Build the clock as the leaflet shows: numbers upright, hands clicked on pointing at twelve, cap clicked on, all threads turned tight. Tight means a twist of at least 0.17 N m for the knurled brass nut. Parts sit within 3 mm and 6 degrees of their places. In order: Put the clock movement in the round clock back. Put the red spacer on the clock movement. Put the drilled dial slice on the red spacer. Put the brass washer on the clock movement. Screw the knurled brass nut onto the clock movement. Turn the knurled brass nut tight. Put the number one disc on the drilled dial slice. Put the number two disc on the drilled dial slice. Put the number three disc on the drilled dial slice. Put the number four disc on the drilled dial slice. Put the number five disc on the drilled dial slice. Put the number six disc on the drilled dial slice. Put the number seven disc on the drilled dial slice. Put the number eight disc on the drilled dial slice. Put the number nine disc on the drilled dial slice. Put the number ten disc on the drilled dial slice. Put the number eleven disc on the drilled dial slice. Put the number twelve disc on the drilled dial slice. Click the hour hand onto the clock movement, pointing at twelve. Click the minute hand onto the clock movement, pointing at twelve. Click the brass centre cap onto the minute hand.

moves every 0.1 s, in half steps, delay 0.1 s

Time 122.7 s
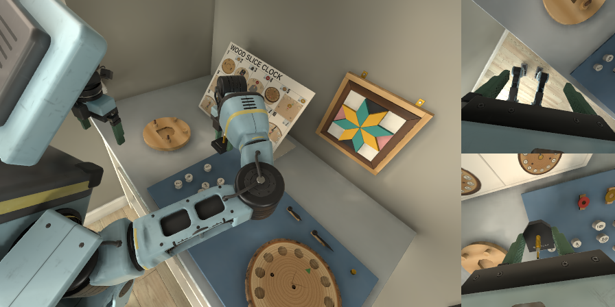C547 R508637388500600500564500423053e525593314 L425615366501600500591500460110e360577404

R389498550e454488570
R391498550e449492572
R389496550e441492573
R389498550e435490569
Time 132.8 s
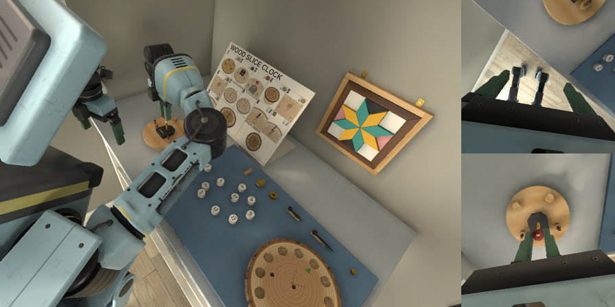C547 R457633410500600499564500423023e497588345 L425615366501600500591500460110e360578404

R500528500
R502532499
R502534499e506506498
R501534502e504508499
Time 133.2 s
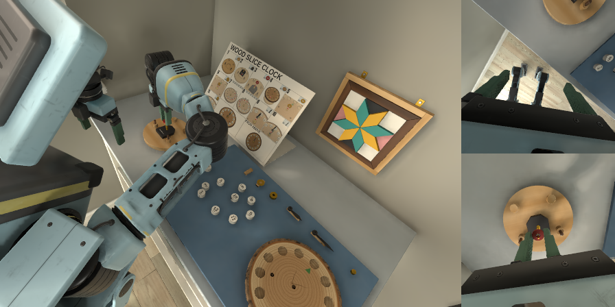C547 R458639410500600499564500423023e498591345 L425615366501600500591500460110e360578404

R501530502
R500526500
R500522500
R500516500
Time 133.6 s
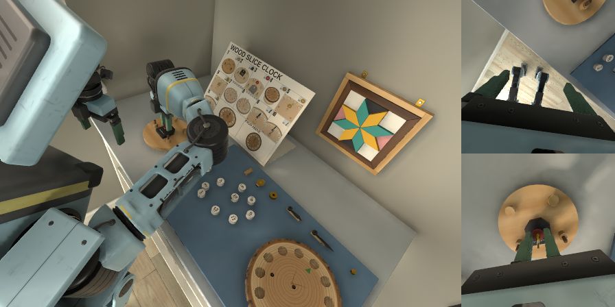C547 R458645410500600499564500423023e499593345 L425615366501600500591500460110e360578404

R500512500
hold
R500502500
hold
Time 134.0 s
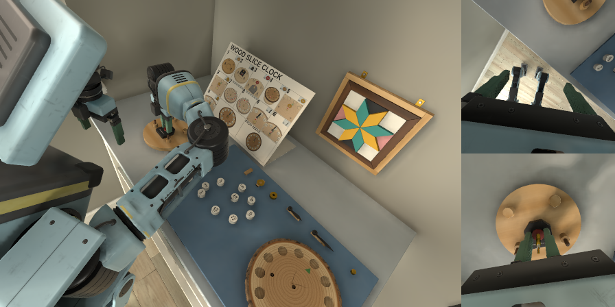C547 R457647410500600499564500423023e499595346 L425615366501600500591500460110e360578404

hold
R500500500500500500510
hold
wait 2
R500490500
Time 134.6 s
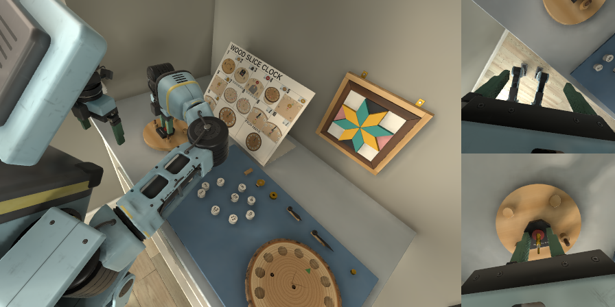C547 R457647410500600499564500423033e499595346 L425615366501600500591500460110e360578404

R500470500
R500446500
R500426500
R516428481500502500540
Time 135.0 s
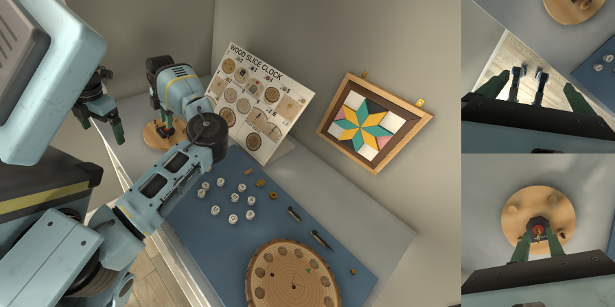C547 R458639410500600500564500423033e499592345 L425615366501600500591500460110e360578404

R544448448500504500540
R572474420500504500540
R584490409500504500540e584496413
R585500404500506500540e579502406
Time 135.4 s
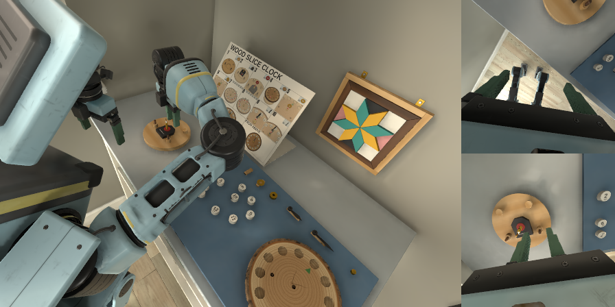C547 R469629398500600500562500422033e507587336 L425615366501600500591499460110e360578404

R584504402498506501540e572510400
R586504402498506501540e564512395
R588502403498506501540
R587502403500506500533
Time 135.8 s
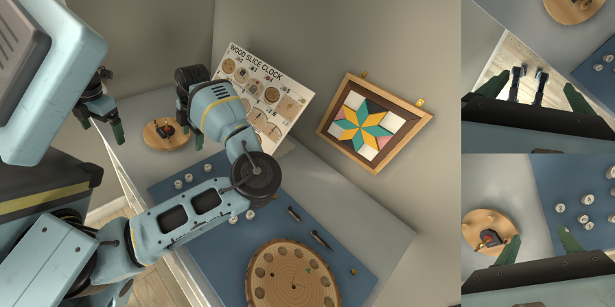C547 R487630377500600500559500419081e524588314 L425615366501600500591499460110e360578404

R586504402500506500500
R586504402497506499500
R588504403497506499500
R587504403498506501500e508524385
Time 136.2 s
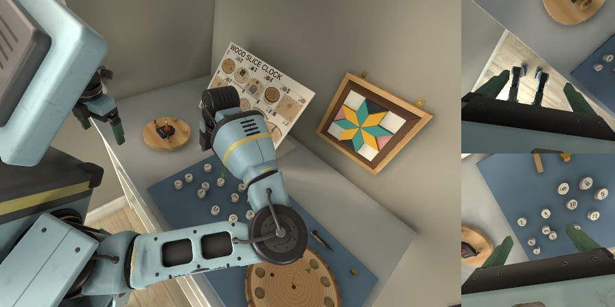C547 R506630356500600500555500416107e532594290 L425615366501600500591499460110e360578404

R587502403500506500500
R587502403500506500500
R586504402498506501500
R587504403497506499500
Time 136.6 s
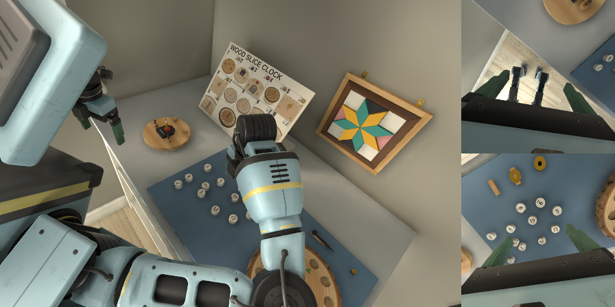C547 R525631335500600501551501414107e533600265 L425615366501600500591499460110e360578404

R585502404499506498500
R585502404500506500500
R587502403500506500500
R587502403499506498500
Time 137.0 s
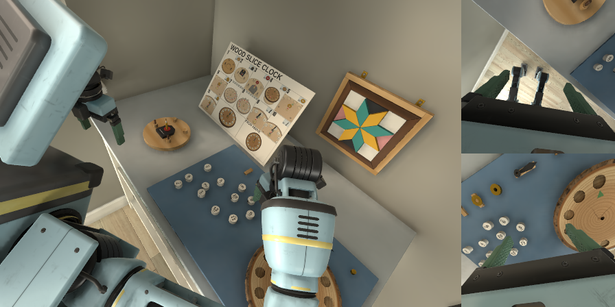C547 R543631314499600501547501412107e528606247 L425615366501600500591499460110e360578404

R585502404499506498500
R584506409499506498500e478496459 Le498500501
R581514410499506498500e477482464
R565526429499506498500e479474468
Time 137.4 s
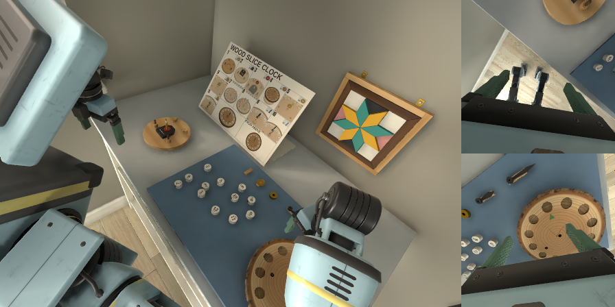C547 R562632294500600500543501410107e522608236 L425615366501600500591499460110e360578404

R538542461e485478478
R516538487e490488487
R505520496e495498493
Re500498500
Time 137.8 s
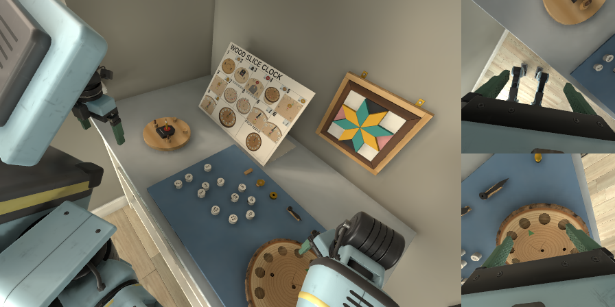C547 R569639286500600500541500409107e519604231 L425615366501600500592500460110e360578404

hold
R501500502
hold
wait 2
R499510503
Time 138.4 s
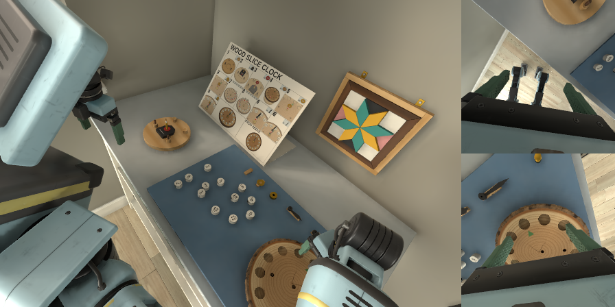C547 R569639286500600500541500409107e518604231 L425615366501600500591500460110e360578404

R498520505500498500500
R500520504
R501514502
R500512500
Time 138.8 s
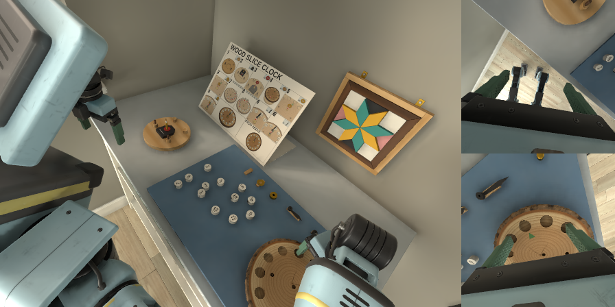C547 R569643287500600500542500409107e518604230 L425615366501600500591500460110e360578404

R500510500
R500506500
hold
hold
